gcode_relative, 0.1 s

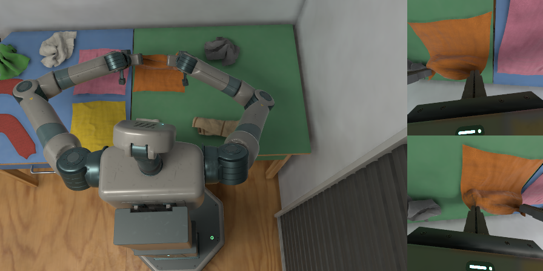R 683 -52 918, 58 20 -79, 0 97 24, 2. L 688 122 919, 54 -24 -81, 6 97 -24, 2. Base. Camera -215 -135 2357, 34 -2 -94, -3 -100 1

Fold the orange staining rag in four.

T1 G91 G1 X-4.8 Y0.5 Z0.2 A0.0 B-2.0 C1.9 S1.2
T2 G91 G1 X-4.2 Y1.2 Z-0.8 A0.0 B-1.7 C-1.8 S0.0
